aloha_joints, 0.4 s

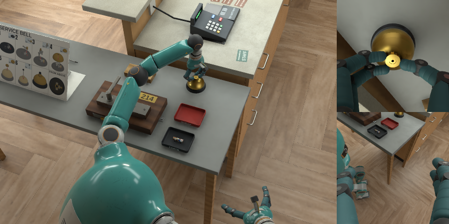R joints 6 92 81 105 -35 93 -124, 343 -323 271, 28 78 -56, 96 -26 11, 126, tips 0 -75 146, 12 74 147, -12 74 147. L joints 119 70 -65 56 -90 105 -163, 640 391 56, 1 -1 -100, -100 -6 -1, 17, tips 0 19 129, 12 -18 131, -12 -12 130. Torso joints 302. Base. Camera -147 -720 1520, 30 54 -79, 84 -54 -5
[2.084, 1.230, -1.131, 0.977, -1.562, 1.837, -2.847, 0.13, 0.000, 0.019, 0.129, 0.012, -0.018, 0.131, -0.012, -0.012, 0.130, 0.097, 1.601, 1.407, 1.831, -0.611, 1.615, -2.162, 1.00, 0.000, -0.075, 0.146, 0.012, 0.074, 0.147, -0.012, 0.074, 0.147, 0.302, 0.000, 0.000, 0.000]

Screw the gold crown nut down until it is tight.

[2.089, 1.242, -1.146, 0.999, -1.548, 1.829, -2.142, 0.18, 0.000, 0.021, 0.129, 0.012, -0.020, 0.131, -0.012, -0.016, 0.130, 0.097, 1.602, 1.407, 1.830, -0.611, 1.615, -2.162, 1.00, 0.000, -0.075, 0.146, 0.012, 0.074, 0.147, -0.012, 0.074, 0.147, 0.302, 0.000, 0.000, 0.000]
